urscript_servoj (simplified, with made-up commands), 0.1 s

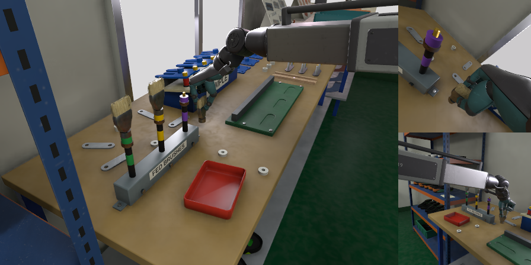R joints 17 79 166 18 -46 -30, 765 -161 83, 0 1 -100, 100 8 0, 11, tips 15 32 122, 24 59 122, 6 58 123, -8 29 64, -17 31 56. Torso joints 702. Camera 382 533 480, 42 -74 -53, -87 -49 0
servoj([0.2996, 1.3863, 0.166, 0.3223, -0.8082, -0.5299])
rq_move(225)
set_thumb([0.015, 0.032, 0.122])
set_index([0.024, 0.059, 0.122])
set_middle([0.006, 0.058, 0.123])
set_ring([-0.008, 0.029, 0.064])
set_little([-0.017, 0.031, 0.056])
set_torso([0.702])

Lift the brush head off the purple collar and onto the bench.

servoj([0.2896, 1.3497, 0.166, 0.2819, -0.7461, -0.4517])
rq_move(255)
set_thumb([0.017, 0.052, 0.114])
set_index([0.022, 0.049, 0.120])
set_middle([0.006, 0.048, 0.118])
set_ring([-0.008, 0.029, 0.063])
set_little([-0.017, 0.031, 0.057])
